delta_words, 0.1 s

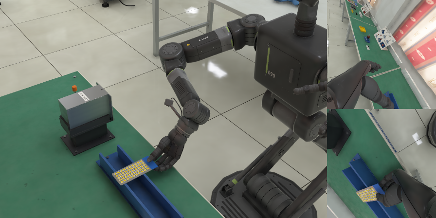R -43 901 880, -69 15 -71, -6 96 27, 9, tips 15 34 124, 21 58 126, 4 58 126, -12 61 121, -28 59 110. L 350 550 706, -90 39 -17, -30 -28 91, 96, tips 15 12 123, 21 -106 124, 4 -106 125, -13 -107 122, -28 -104 102. Base. Camera 963, 0 61 79, 100 0 0

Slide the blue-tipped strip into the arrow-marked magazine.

R right 0 close 9t500504500i500494500m500494500r500496500l500495499 L right 0 tipaway 0 B500500500
